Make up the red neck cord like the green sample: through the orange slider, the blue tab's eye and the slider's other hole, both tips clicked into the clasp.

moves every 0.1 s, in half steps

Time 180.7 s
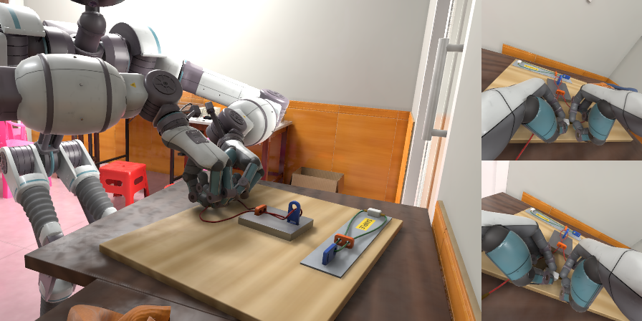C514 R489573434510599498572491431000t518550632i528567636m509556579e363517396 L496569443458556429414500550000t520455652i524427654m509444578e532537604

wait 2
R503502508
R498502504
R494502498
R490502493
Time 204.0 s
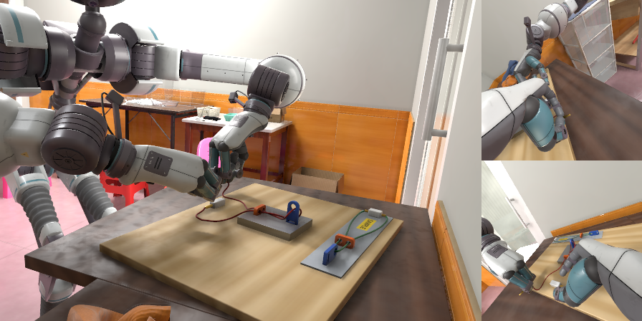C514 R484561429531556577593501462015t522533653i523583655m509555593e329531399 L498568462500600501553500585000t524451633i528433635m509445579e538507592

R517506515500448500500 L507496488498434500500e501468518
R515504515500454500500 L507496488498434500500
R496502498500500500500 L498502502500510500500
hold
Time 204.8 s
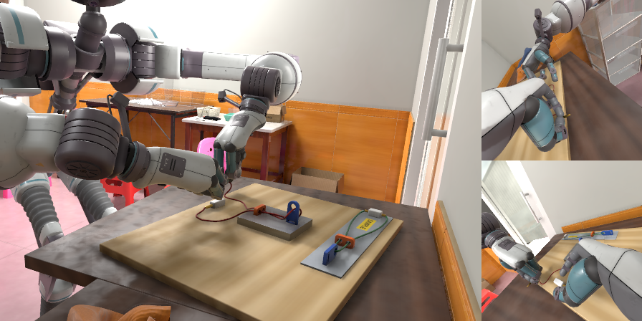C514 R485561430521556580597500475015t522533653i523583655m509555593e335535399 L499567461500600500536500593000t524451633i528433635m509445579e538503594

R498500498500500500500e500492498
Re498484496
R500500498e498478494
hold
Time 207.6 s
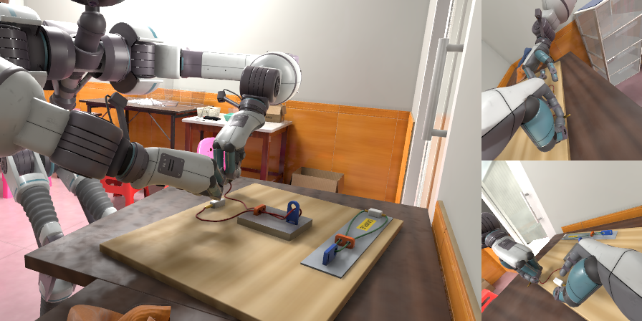C514 R484561430521556580597499475015t522533653i523583655m509555593e341496395 L498567461500600501537499593000t524452633i528434635m509444579e538503593

hold
hold
hold
hold
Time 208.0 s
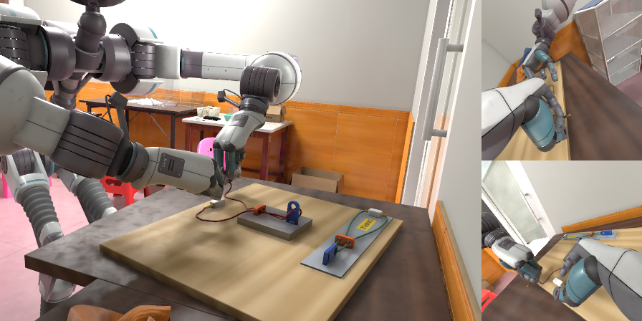C514 R484561430521556580597500475015t522533653i523583655m509555593e341494395 L498567461500600501536499593000t524452633i528434635m509444579e538503593

L502500498500488500500
L506500496500476500500
L508500497500462500500
L510500495500452500500
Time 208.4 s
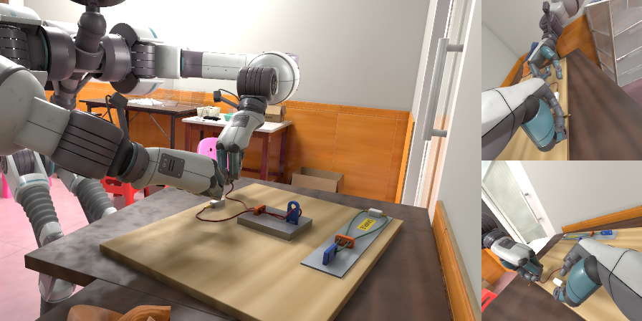C514 R485561430521556580597500475015t522533653i523583655m509555593e341494395 L500567460500600501522499597000t524452633i528434635m509444579e538502594

L512500495498444498500e500490500
L513500493498442498500e500492494
L511500493498442498500e499498482
R500500500 L509500491498442498500e500504474
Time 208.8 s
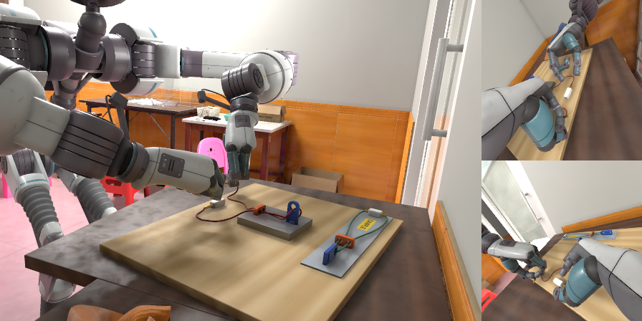C514 R485561430521556580597500475015t522533653i523583655m509555593e341494395 L502567459499600500483500599000t524452633i528434635m509444579e538501593

L509502489496442498500e500510470
L507504486494442498500e499512460
L507508482494442498500e498516450
L503512480492444495500e496516442
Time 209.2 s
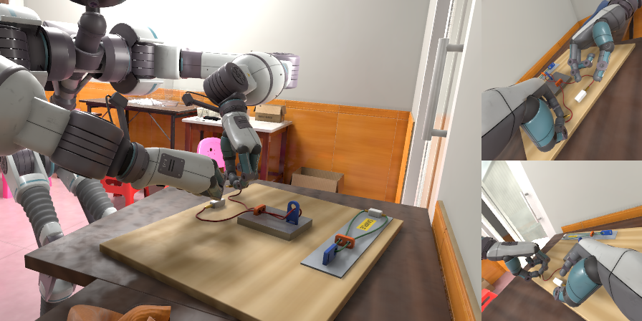C514 R485561430521556580597500475015t522533653i523583655m509555593e341494395 L504568456500600497445503584000t524452633i528434635m509444579e538504586

L502512478492446495500
L499510480494448496500
L501508484496458496500
L501508490496470496500
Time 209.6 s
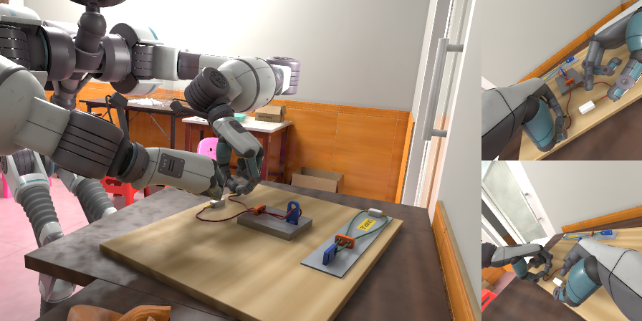C514 R484561430521556580597500475015t522533653i523583655m509555593e341494395 L504570452504600492420508559000t524452633i528434635m509444579e537508574

L500504494
hold
hold
hold
hold
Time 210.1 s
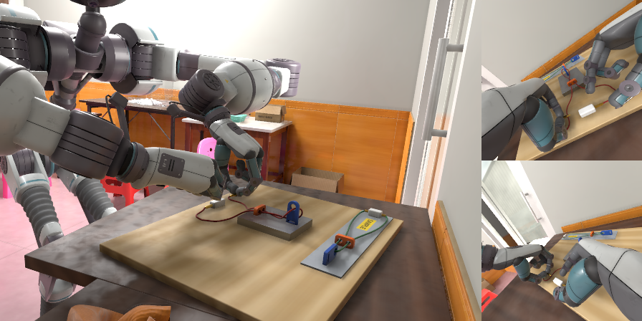C514 R485561430521556580597500475015t522533653i523583655m509555593e341494395 L504571452506599492416509554000t524452633i528434635m509444579e536509571

hold
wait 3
R504506506500512500500e488504501 L501486510e501486508
R509512515500528500500e480504501 L505474518e505476520
R512518525500542502500e480488503 L508468525502508500500e506478532
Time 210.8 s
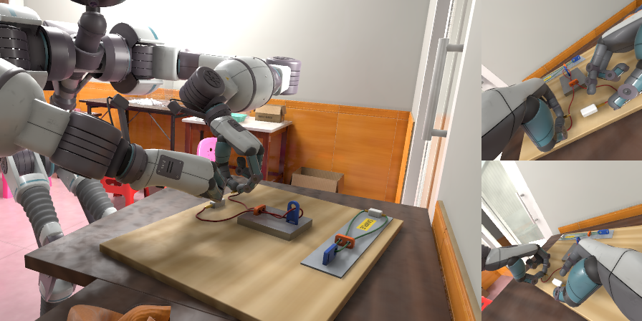C514 R486562431527556578594500467015t522533653i523583655m509555593e339495395 L505568453506599492416510554000t524452633i528434635m509444579e536506573

R516520529500552500500 L510478525504518502500e505486542
R518520529500552500500 L518488525506532502500e507486563
R514520525500546500500e561398512 L524494528508542505500e507486575
R507522515500532500500e557426510 L526498530510546505500e505488575
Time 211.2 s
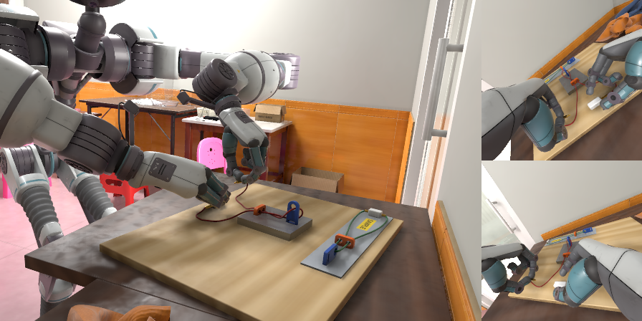C514 R489566435549556567580501440015t522533653i523583655m509555593e344483396 L507565458504600494426507567000t524452633i528434635m509444579e538503584

R504522506498516500500e538468507 L524498526508544505500e501490568
R500524500e516502499 L517498519506536504500
R500520500e510508499 L511498513504526504500
R500514500500500500500e504508498 L506500506502514502500
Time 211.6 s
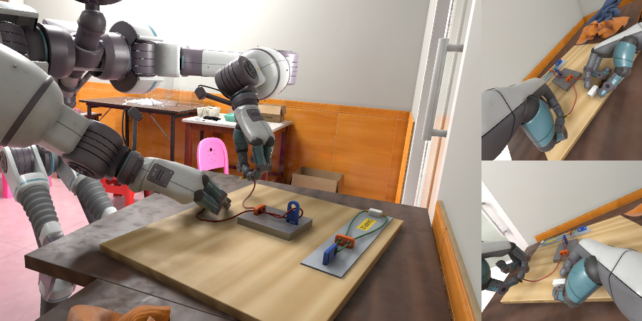C514 R491569436556556561573500432015t524533653i523583655m509555593e348479396 L511564463501600499449501586000t524452633i528434635m509444579e538501595

Rt497500500
Rt496499500 L504498498
Rt495499500
Ri498501500
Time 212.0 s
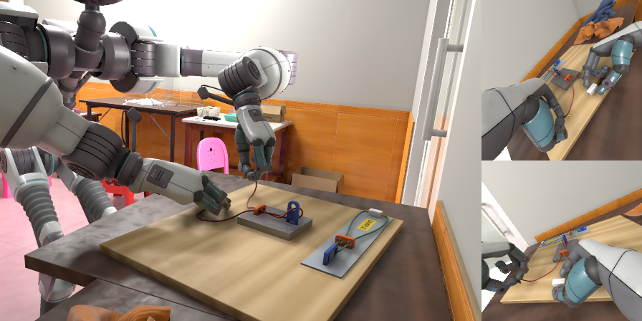C514 R491570436557555561573500432015t524533653i523583655m509555593e348480396 L512564464500600500451500587000t524452633i528434635m509444579e538501596

Rt493500500
hold
L502502498
Rt493499499
Rt493499499
Rt492499499i499501499
L500502498
Rt491499500
R502510502t496502500i500498500 Lt502490496i502511493m500501502
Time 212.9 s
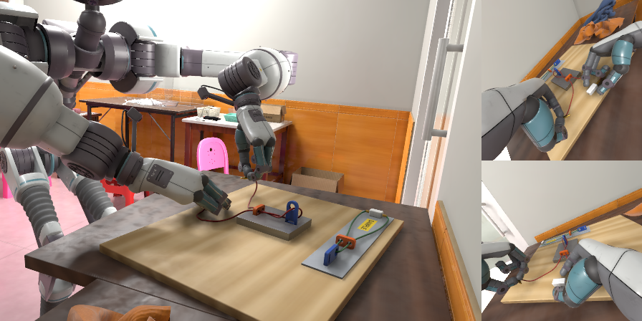C514 R490569436557555561573500432015t523533653i523584654m509555593e348480396 L512564464500600500450500587000t524452633i528434635m509444579e538501596

R502506502t497503501i500498501 Lt503483491i504518488
R502504502t498504500 Lt504478487i505522484
Rt498505500i501496500 Lt504477485m500500499
R500504500t498506500i501494500 L500504498500496500500t504477485m500499499
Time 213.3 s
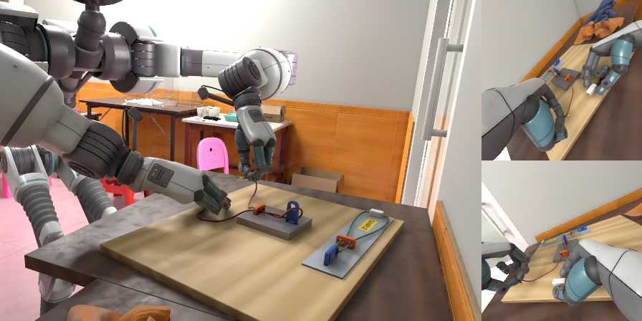C514 R491569436556556561573500432012t524536654i523582655m509554593e349479396 L512565463500600500450500587000t524451633i528434635m509445580e538501596

L496508494500490500500m500499499
Rt497506499i500495500 L491514489498482498500
Rt497507499i500495500 L487518485496472496500
Rt497507499i500494500 L485522485496468496500
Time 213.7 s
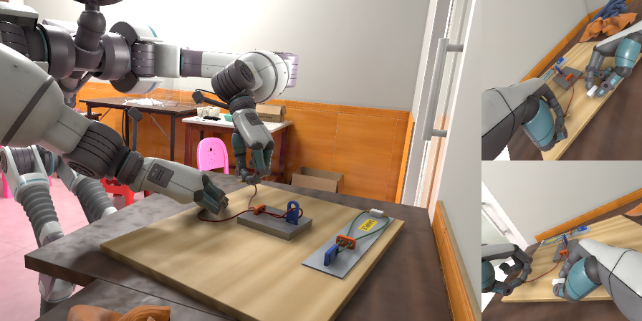C514 R490569437556556561573500432004t524540654i524575655m509554593e349479396 L510567462501600498440502580000t524451633i528434635m509444579e538503591

Rt497506499i501494500 L483518483496468496500
Rt498508497i501492497 L483516483496472496500
Rt500524491i504478491m500500497 L483514481496478498500e498506452
Rt502538483i507466482m500499496 L485510479496482498500e497508456
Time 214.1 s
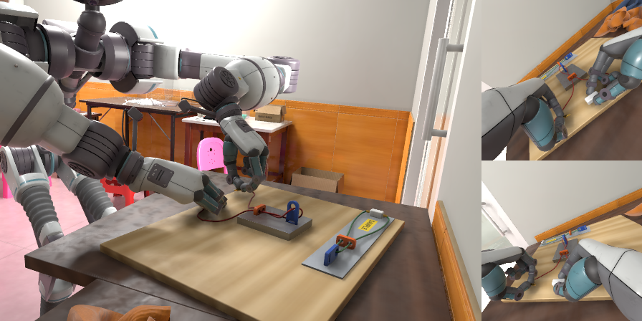C514 R491569437556556561573500432001t524542653i524572655m509554592e349479396 L507570458504600496426505567000t524451633i528434635m509444579e537506582

Rt503541481i508463481m500500496 L486506477496484498500e497510460
Rm500500496 L484506477496486498500e495510460
Rm500500496 L484506475496486500500e493506457
Rm500500496 L484506475496486500500
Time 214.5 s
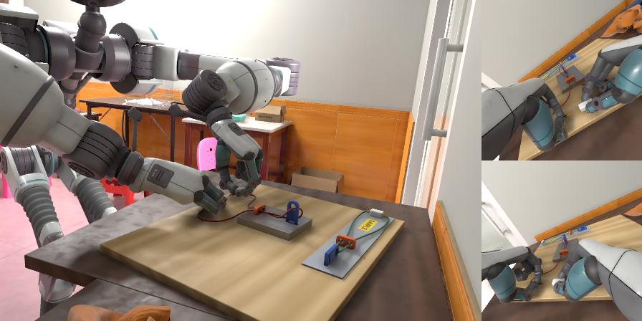C514 R491570436556556561573500432000t525543653i524571654m509554587e349479396 L504571454505600494420508560000t524451633i528434635m509444579e536508573

Rm500500496 L486504477496486498500
L489506483498490498500
Rm500500496
hold
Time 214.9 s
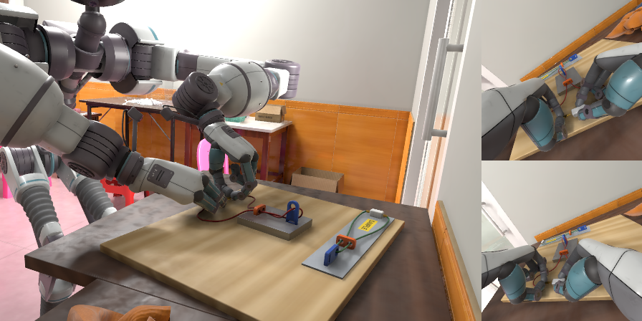C514 R491570436556556561573500432000t525543653i524572654m509554582e349479396 L502572450506600492415509552000t524451633i528434635m509444579e535510567

hold
Rm500501498 L500500500
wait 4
Lt504478486i505521485m500500499
L500502498500504502500
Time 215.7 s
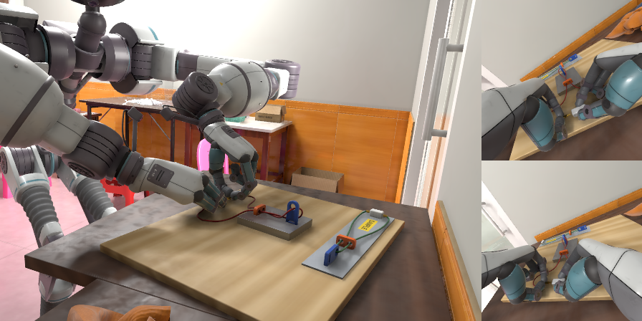C514 R491570436556556561573500432000t525543653i524572654m509556579e349479396 L502572450506599492415509553000t524451633i528434635m509444579e535510567

L502502498498506502500
L504502498498508502500t504479487i505520486
L502502498498508502500
hold
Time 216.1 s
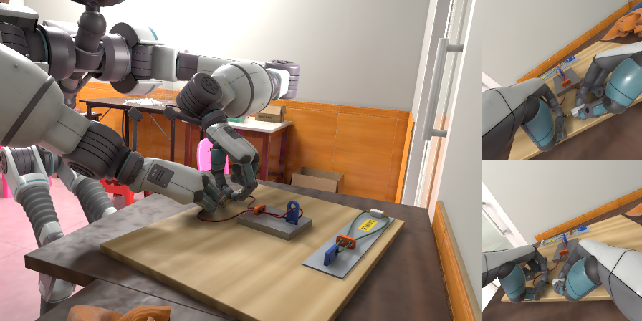C514 R491570436556556561573500432000t525544653i524572654m509556579e349479396 L502573449504599491418509557000t524451633i528434635m509444578e536510570

hold
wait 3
L498500496
L496502494
L496502494
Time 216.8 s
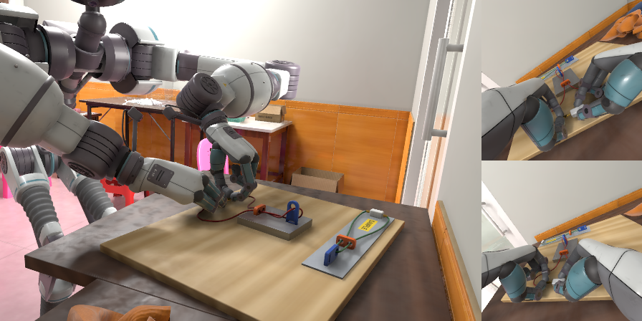C514 R491570436556556561573500432000t525544653i524572654m509556579e349479396 L501573449504599491418509557000t524451633i528434635m509444578e535510569

L496500494
L494498494
L493498491
L493498491
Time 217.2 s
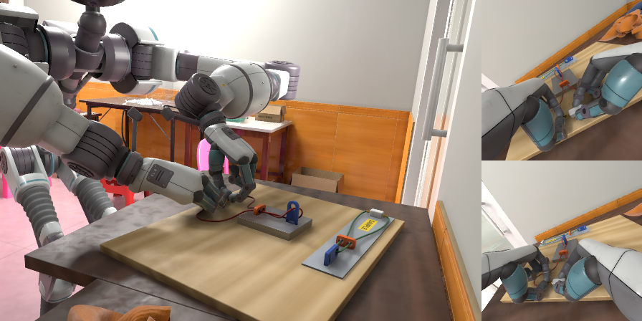C514 R490570436556556561573500432000t524544653i524572655m509556579e348479396 L501573448504599491418509557000t524451633i528434636m509444578e535511568

L491498489e497490484
L489498489e497492484
L489498487
L487500487
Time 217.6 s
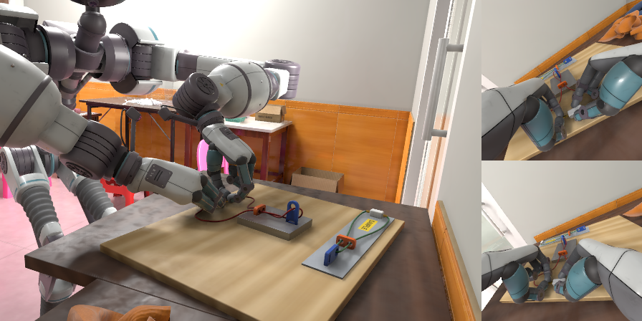C514 R490569435556556561573500432000t524544653i524572655m509556579e348479396 L500573446504599491418509557000t523450633i528434636m509444578e535510566

L487500487
L487500489t505482489i504518488m500500501
Lt506485492i504516490
Lt507488493i503514492m500501502
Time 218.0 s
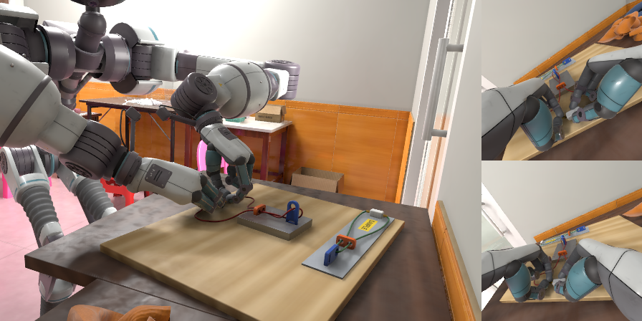C514 R490569435556556561573500432000t524544653i524572654m509556579e347479396 L499573445504599490418509557000t519449632i528434636m509444579e535510565

Lt506491495i502511494m500501503
Lt506493497i502509496m500501504
Lt506496498i501506497m500500504
Lt506497499i501505498m500500504
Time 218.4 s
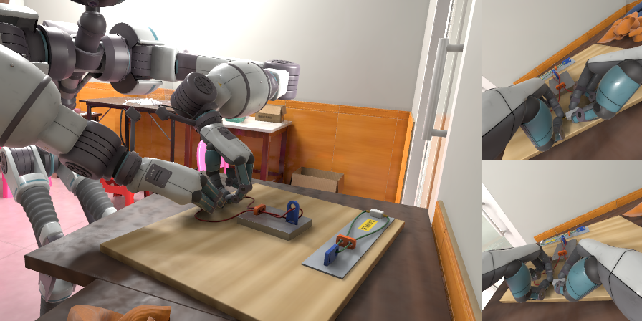C514 R490569435556556561573500432000t524544653i524572655m509556579e347479396 L499572445504599490418509557000t520450633i528434636m509445583e534510564

Lm500500504
L496502500
L496502504m500500502
L496502504t502496498i501506497
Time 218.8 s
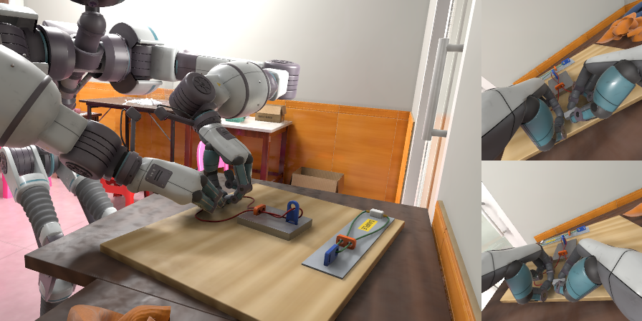C514 R490569436556556561573500432000t524544653i524572655m509556579e348479396 L498572445504599490418509557000t523451633i528433637m509445587e534510564

L494502502
L494502500t501495497i501507496
L492502497
L492502495t502493496i502508495m500500499
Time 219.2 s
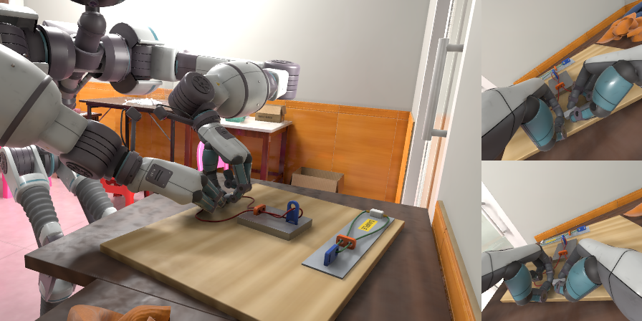C514 R490569436556556561573500432000t523544653i524572655m509556579e348479396 L498572445504599490418509557000t523451633i527433636m509445588e534510564

L492504493
L492504493t502493496i502509495
hold
Lt502492496i502510495m500500499
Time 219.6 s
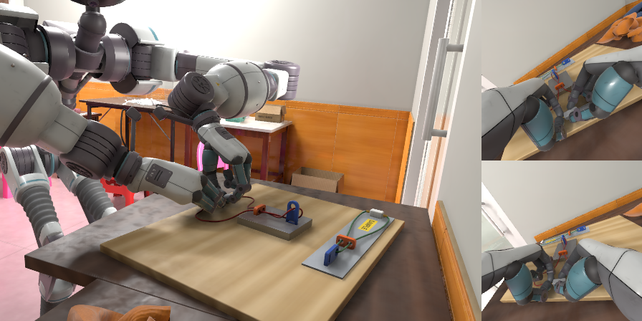C514 R490569436556556561573500432000t524544653i524572655m509556579e348479396 L498572445504599490418509556000t523450633i528433636m509445587e534510564

hold
Lt502491496i501511494m500500499
L490502495
Lt502490495i501512493m500500499
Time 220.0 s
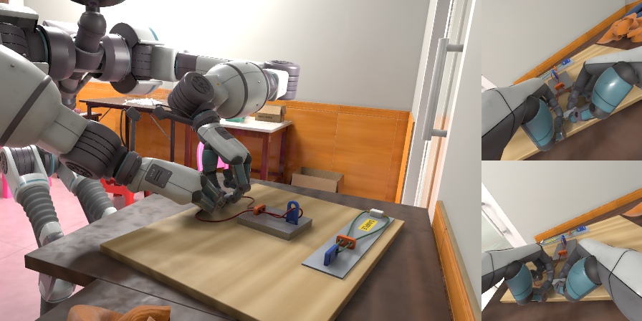C514 R490569436556556561573500432000t524544653i524572655m509556579e347479396 L497572445504599490418509556000t522450633i527433636m509445586e534511563

Lt503490494i503513492
L498504502
L503504508t503489494i503514492m500500499
L503502508
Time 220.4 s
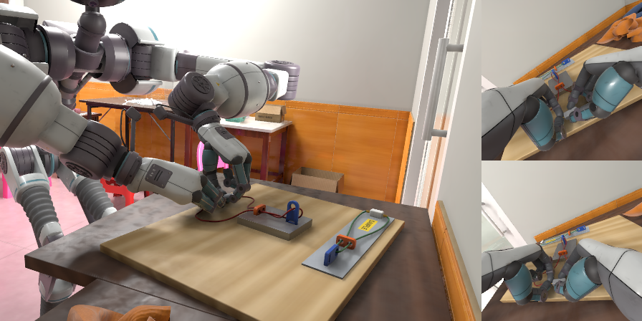C514 R490569436556556561573500432000t524544653i524572655m509556579e348479396 L498572445504599490418509557000t523450633i527433636m509445585e534511564

Rt505539481i508462480 Lt503487493i503515491m500500498
hold
L500504502
Lt503486492i503516490
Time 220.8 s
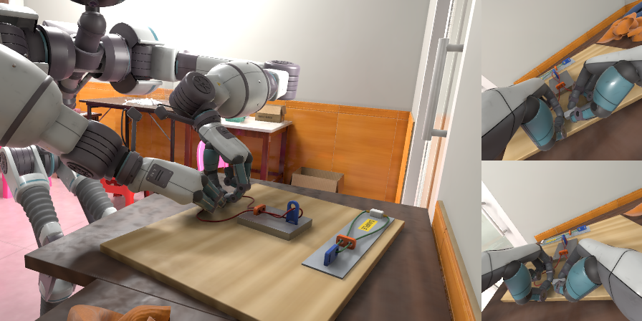C514 R490569436556556561574500432000t524544653i524572655m509556579e348479396 L498572446504599490418509557000t523450633i528434636m509445583e535511565

R504502502 Lt501492496i501509495
Lt500499500i500501500
Lt501501500i501500500
Li501499500
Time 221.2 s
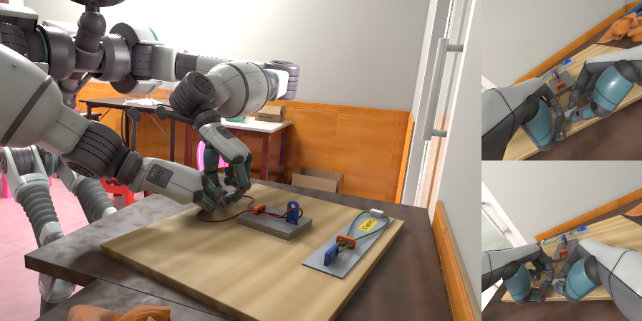C514 R490569436556556561574500432000t524544653i524572655m509556579e348479396 L498572446504599490418509557000t522450633i528433637m509445583e535511565

Lt500502500
Li500499500
Lt500505499i499496499
Lt501509500i498491499m500500505
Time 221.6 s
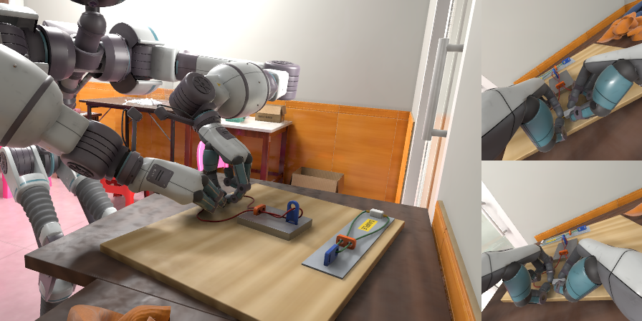C514 R490570436556556561573500432000t524544653i524572655m509556579e348479396 L498573446504599490418509557000t523453633i528431636m509445583e535511565

Lt501507500i498490499m500500507
Lt501503500i499494499m500500507
Li500500499m500500505
Li500502500
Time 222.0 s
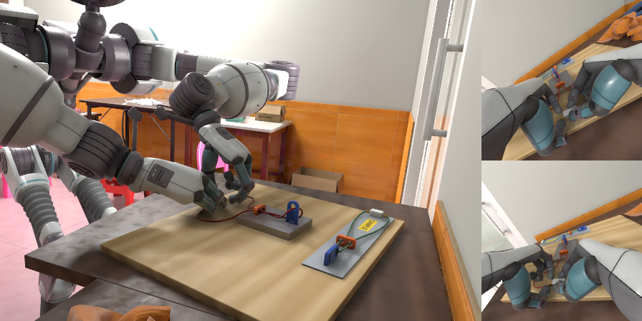C514 R491570436556556561573500432000t524544653i524572655m509556579e349479396 L498573446504599491418509557005t524459633i526422635m509446591e535511565

hold
hold
L504500502i500501500
L508498507502496498500
L511498511504492496500e500488496
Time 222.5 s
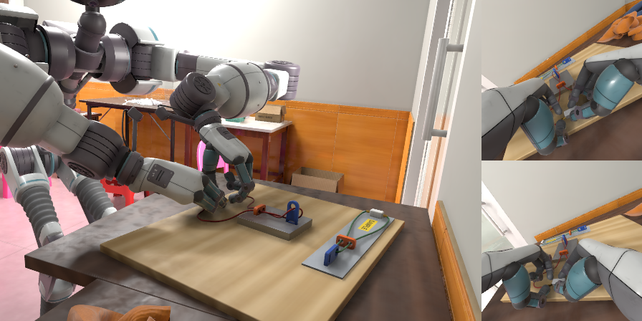C514 R491570436556556561573500432000t524544653i524572655m509556579e349479396 L499572447505599491418509556004t524459633i526424635m509446592e535511565

L513496513504492496500
L515498513504492496500
Rt504537483i507464482 L513498513504492498500
L509500509504494498500
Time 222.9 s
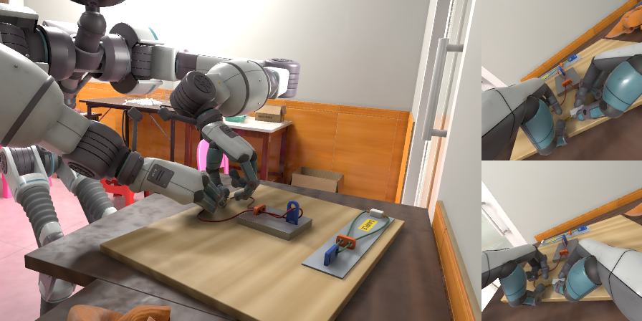C514 R491570436556556561573500432000t524544653i524572655m509556579e349479396 L501572449507600494415509552004t524459633i526424635m509446592e535509565

Rt505539482i508462480 L506498504502496498500
hold
hold
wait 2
L498502498502496504500
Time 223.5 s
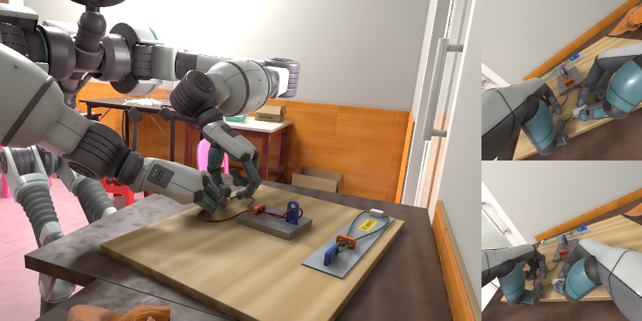C514 R491570436556556561573500432000t525544653i524572655m509556579e349479396 L502572450508600495414510550004t524459633i526424635m509446592e535509565

L496502498505490508500
Rt504536483i507464482 L494502496507486511500
Rt503530487i506470486m500501499 L492502495505486510500
Rt503533485i506467484 L494506498503490508500
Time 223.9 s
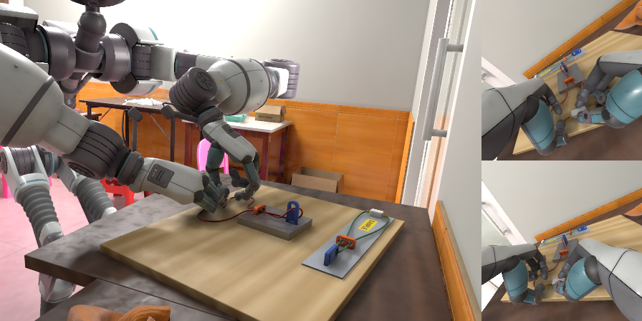C514 R491570436556556561573500432000t525544653i524572655m509556578e349479396 L501572450502600499410502543004t524459633i526424635m509446592e534510562

Rt504537483i507464481 L498508498502494504500
Rt504539482i508462480 L500508498
Rm500499501 L500510500
hold
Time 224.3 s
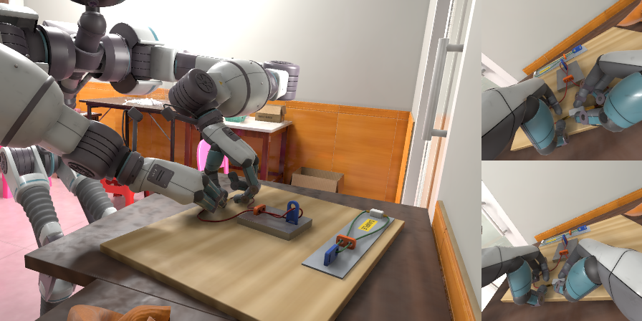C514 R491570436556556561573500432000t525544653i524572655m509556578e349479396 L500573449500600500409500541004t524459633i527424635m509446592e533511561

Rt504536484i507464482 Li500500501
Rt503530487i506470486m500501499
Rt502524491i504476490m500501498
Rt502520493i504480492
Rt503526490i505474489 L500504500t500497500i500502501
Rt503530488i506470487m500500501 L500502500t500495500i500504501e500492498
Rt502524491i504476490
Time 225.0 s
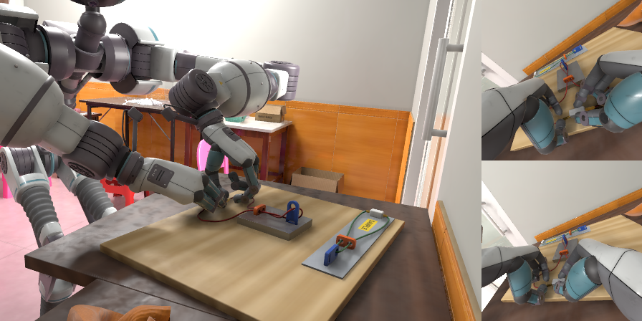C514 R491570436556556561573500432000t525544653i524572655m509556577e349479396 L500573449500600499409501541000t524457633i527426635m509446592e534510561

Rt502522492i504478491 Lt500496500i500505500
Rt502526490i505474489 Lt500497500i501505500
Rt503530488i506470487 Lt500497500i501505500
Rt503534486i506467484 L500502500t500502500i500504500
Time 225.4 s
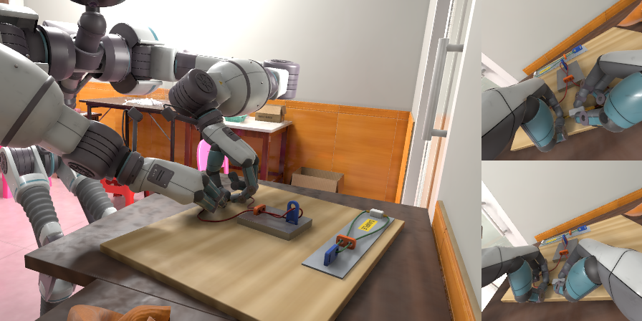C514 R491570436556556561573500432000t525544653i524572655m509556578e349479396 L500573449500600500409500541000t524452633i528432635m509446592e534510561

Rt504537483i508463481 Lt500499499i500501499
Ri508464482 Lt500497498i500502498m500500497
Rt503530488i506470486 Lt501495498i501503499m500501496
Rt503529488i506471487 L502498502500502500500i501504499m500500496
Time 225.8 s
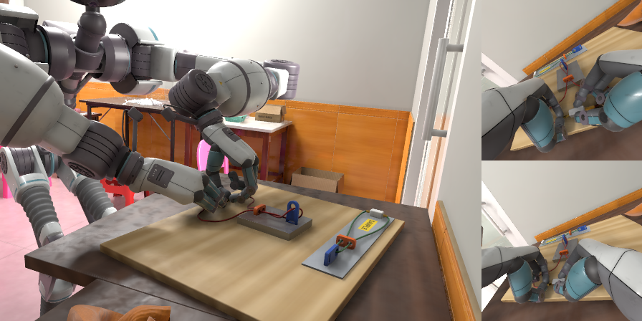C514 R491570436556556561573500432000t525544653i524572655m509556578e349479396 L500573449500600500409500541000t524452632i528433634m509446590e534510561

Rt503530488 L504496502t501495498i501504498m500500496
Rt502526490i505474489 L506496502496508496500m500500496
Rt503530488i506470487 L506496500492516493500i500504498m500500496
Rt503534486i506467484 L504498500491520491500m500500496
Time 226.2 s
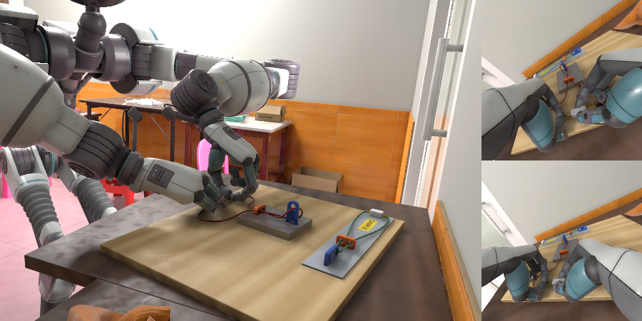C514 R491570436556556561573500432000t525543653i524572655m509556578e349479396 L501573450503600497411504546000t524452633i528434635m509446585e534510563

Rt504537483i508463481 L504500500493518491500
Ri507464482 L502500500494512494500m500500496
Rt503530488i506470486
Rt503529489i506471487
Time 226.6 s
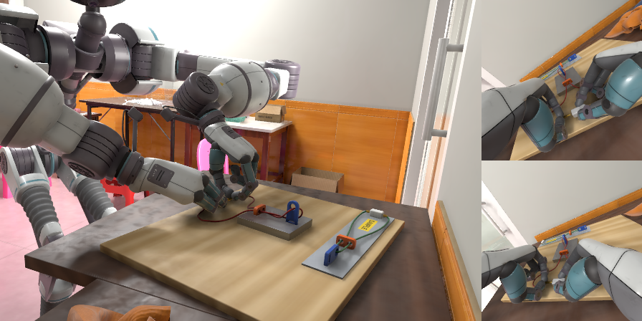C514 R491570437556556561573500432000t525544653i524572655m509557578e349479396 L502572449507600493416509554000t524452633i528434635m509446580e535510567

Rt503530488 Lm500498499
Rt502526490i505474489
Rt503530488i506470487
Rt503534486i507467484
Rt504537483i508463481
Rt504539482i508462480
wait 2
L498500498
L496500498
